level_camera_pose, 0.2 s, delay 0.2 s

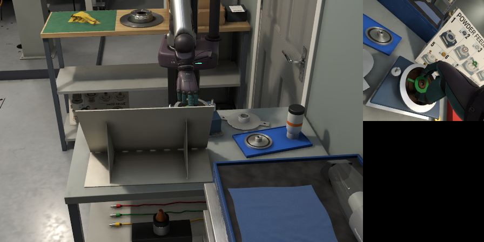R 34 858 1470, 0 100 0, 10 0 -100, 44, tips 15 16 125, 24 74 126, 6 75 125, -10 41 66, -21 39 60. Base. Camera 958, 0 53 85, 100 0 0
R509715617500600500510500400044t500500500i500500500m500500500r500500500l500500500 B500500500

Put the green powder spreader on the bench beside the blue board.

R509715617500600501510500401026t501522496i499491498m500490497r500500496l501501496
